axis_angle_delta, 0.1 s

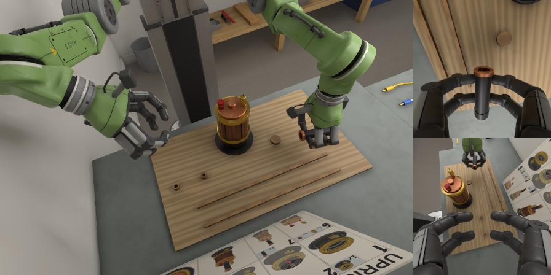R 571 -186 257, 13 60 -79, 98 -21 0, 27, tips 19 -21 130, 18 22 131, -18 21 130, -18 -21 130. L 613 181 68, 1 0 -100, -98 21 -1, 19, tips 18 19 129, 18 -16 129, -18 -17 130, -18 18 130. Base. Camera 880 -155 620, -58 10 -81, 35 93 -13

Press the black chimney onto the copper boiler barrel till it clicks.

right position: 0.0 0.0 0.0; gripper: 2.7; thumb: 0.0 0.0 0.0; index: 0.0 0.0 0.0; middle: 0.0 0.0 0.0; ring: 0.0 0.0 0.0
left position: 0.0 0.0 6.3; rotation: -0.01 0.17 0.99 3.2; gripper: 0.4; thumb: 0.0 -1.5 -0.9; index: 0.0 2.4 -1.4; middle: 0.0 2.5 -1.5; ring: 0.0 -2.6 -1.7
base: 0.0 0.0 0.0
